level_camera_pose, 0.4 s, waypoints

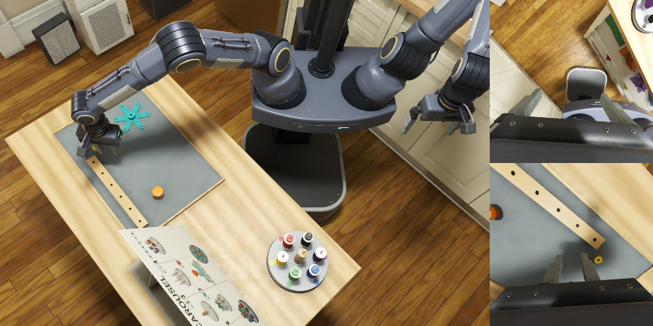R -359 1110 597, 1 100 0, -99 1 10, 34. L 512 890 560, 0 100 0, -100 0 -1, 110. Base. Camera 1185, 4 89 45, 100 -5 0
R410778399501600500401501510034 L628723390500600500400500499110 B500500500

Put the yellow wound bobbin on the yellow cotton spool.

R395783409500600500401500511034
